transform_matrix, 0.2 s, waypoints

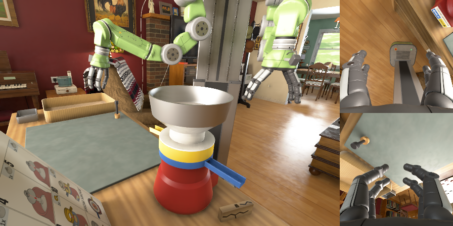R 211 -589 226, 4 -22 -98, 99 11 1, 31, tips 19 -24 147, 18 24 146, -18 23 147, -18 -23 147. L 368 122 262, 0 0 -100, 0 -100 0, 126, tips 18 74 147, 18 -74 147, -18 -74 147, -18 74 147. Base. Camera 971 -147 395, -93 -11 -34, -13 99 4
right matrix: -0.103 0.994 0.035 0.211 0.970 0.109 -0.219 -0.589 -0.222 0.011 -0.975 0.226; gripper: 0.031; thumb: 0.019 -0.024 0.147; index: 0.018 0.024 0.146; middle: -0.018 0.023 0.147; ring: -0.018 -0.023 0.147
left matrix: 1.000 0.000 -0.002 0.368 0.000 -1.000 0.000 0.122 -0.002 0.000 -1.000 0.262; gripper: 0.126; thumb: 0.018 0.074 0.147; index: 0.018 -0.074 0.147; middle: -0.018 -0.074 0.147; ring: -0.018 0.074 0.147
base: 0.000 0.000 0.000

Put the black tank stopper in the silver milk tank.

right matrix: -0.004 1.000 0.003 0.149 0.971 0.005 -0.239 -0.585 -0.239 0.002 -0.971 0.209; thumb: 0.019 -0.023 0.147; index: 0.018 0.024 0.147; ring: -0.018 -0.024 0.147
left matrix: 1.000 0.000 -0.002 0.368 0.000 -1.000 -0.001 0.122 -0.002 0.001 -1.000 0.262
